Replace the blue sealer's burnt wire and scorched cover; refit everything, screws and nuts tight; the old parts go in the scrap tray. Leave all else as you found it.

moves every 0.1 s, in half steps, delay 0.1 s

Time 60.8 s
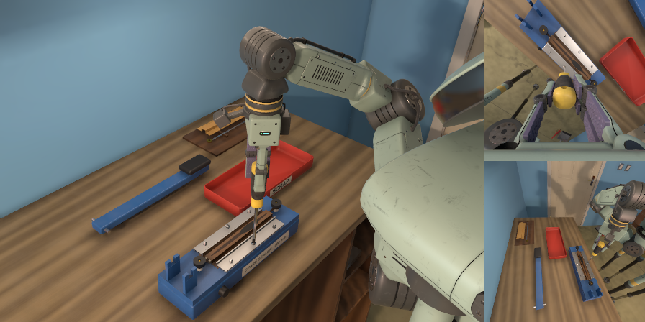C536 R512643431500600500494500600031e582625468

R500496500499510502500
R500490500500526500500e515476489
R500488500500562500500e533452474
R501494498502598501500e550436462
R501498498502616501500
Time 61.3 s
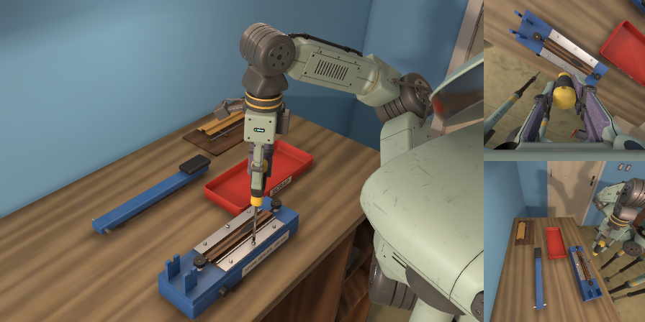C536 R512642431500600500537500593031e588616463

R501500498499616502500e533458467
R500500500499618502500e515484486
R500500500500616500500e500502500
R500498500500616500500e497500500
R500498500500618500500e497500500
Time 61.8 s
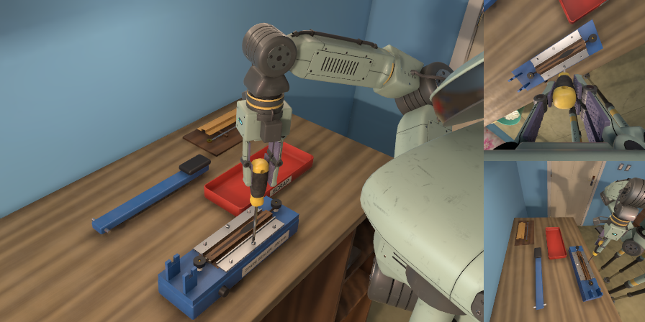C536 R512642431500600500599500511031e593611459

R501500498500620500500e501496498
R501500498500618500500e498500499
R500500500500616500500e495506504
R498500499500618500500e496502502
R498500499500620500500e497498500
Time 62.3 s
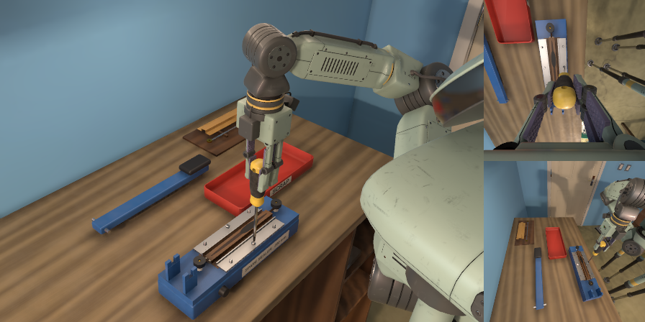C536 R512642431500600500553500415031e592611459

R500500500500616500500e501496498
R500500500500616500500e500500500
R499498502500620500500e495504504
R497498500499620502500e499502502
R498500499499618502500e499502502
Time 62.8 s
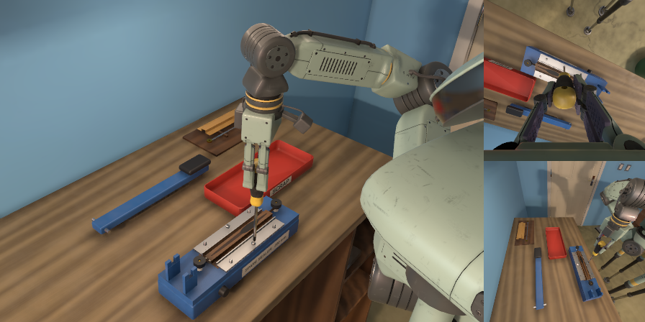C536 R512642431500600500449500414031e592611460

R500500500500616500500e501498498
R499500502500618500500e500500500
R499500502500618500500e501498498
R502500501500612500500e503500500
R502506501500568500500e502504501
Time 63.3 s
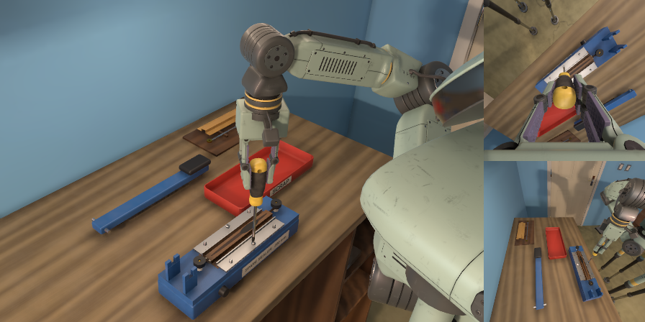C536 R512642431500600500400500504031e592611459

R500512500500516500500
R500510500500454500500
R500504497500406500500
R498504499498384499500e462552536
R500502500498380499500e484524516
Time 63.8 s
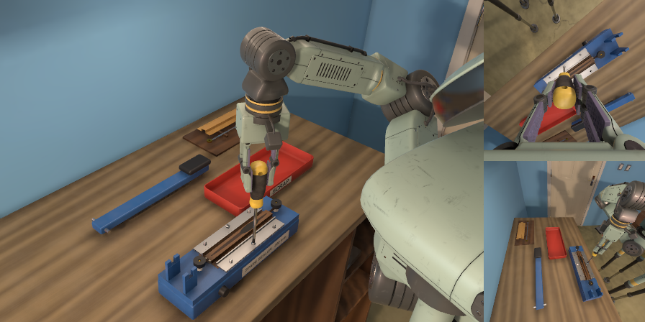C536 R512643431500600501409501459031e586620466

R501504498497378500500e499510504
R501504498498378499500e502504501
R500504500498378499500e499504502
R500504500498376499500e500502500
R501504498498380499500e499502502
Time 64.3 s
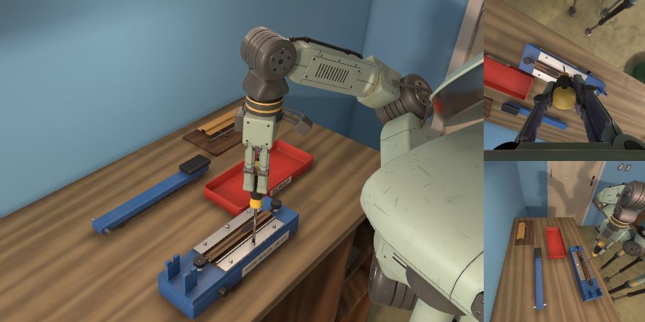C536 R512643431500600500498500400031e586621466

R501504498500380500500e500502500
R500504500500380500500e499504502
R500504500498380499500e503500500
R500504500500378497500e503498500
R500504500500380500500e503500500
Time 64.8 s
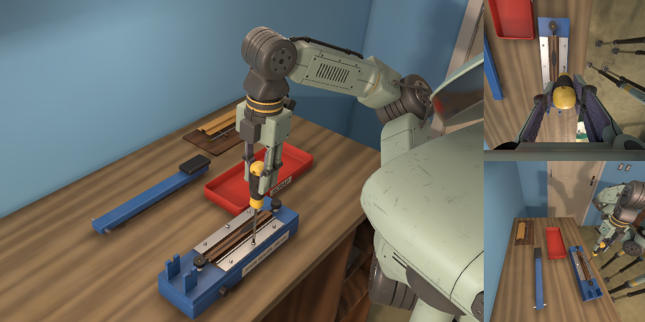C536 R512643431500600500589500454031e586621466

R502504501500380500500e502502501
R500504503500378500500e500502500
R499504502500380500500e500502500
R499504502500378500500e497502500
R499504502500380500500e497502500
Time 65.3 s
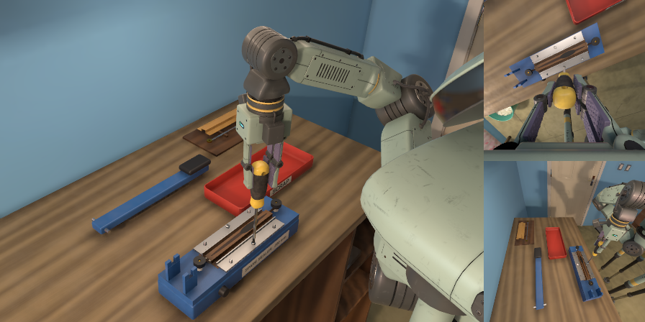C536 R512643431500600500580500560031e586621466

R497504500500380500500e499502502
R497504500500378500500e497500500
R498502499500386500500e482520512
R500504500500430500500
R499504502499474502500
